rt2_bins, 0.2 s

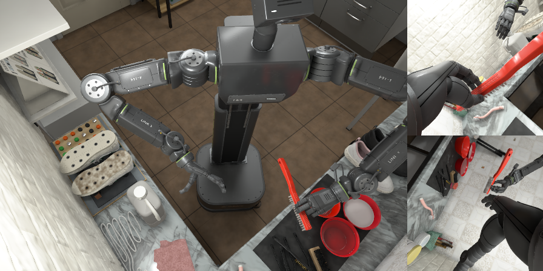R 414 -197 327, 91 0 -42, 0 100 0, 81, tips 13 -31 89, 18 110 90, 3 111 91, -11 111 88, -26 105 70. L 477 124 337, 14 -40 -91, -31 85 -43, 13, tips 11 -26 104, 21 -52 105, 5 -53 106, -9 -36 47, -18 -35 43. Base. Camera 714 -210 1271, -49 3 -87, 5 100 0

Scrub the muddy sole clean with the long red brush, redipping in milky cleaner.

0 128 128 128 128 128 128 0 128 128 128 128 128 128 128 128 128 128 128 128 128 128 128 128 128 128 128 128 128 255 128 128 128 128 128 128 128 128 128 128 128 128 128 128 128 133 102 104
